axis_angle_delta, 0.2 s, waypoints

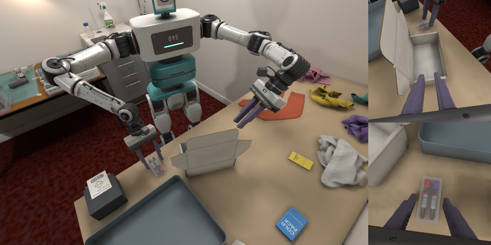R 509 -273 29, 36 9 -93, 26 -97 0, 62. L 593 93 194, -10 -58 -81, -98 17 0, 22. Base. Camera 945 -246 676, -67 21 -71, 38 92 -8

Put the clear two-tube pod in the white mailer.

right position: 0.4 0.2 -1.0; rotation: 0.19 -0.97 0.16 0.2
left position: 0.0 0.0 0.0
base: 0.0 0.0 0.0
